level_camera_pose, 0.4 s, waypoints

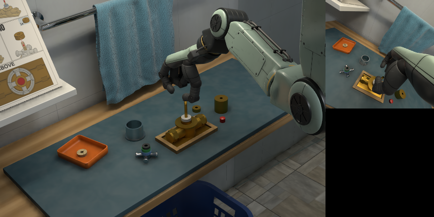R 6 667 1120, -11 99 -7, -66 -2 75, 20, tips 22 29 129, 23 84 130, 8 53 89, -13 48 80. Camera 814, -3 53 85, 100 6 0
R501667530489599493434498575020t500500500i500500500m500500500r500500500

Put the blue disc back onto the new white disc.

R479690511478596481430498571021r500500499
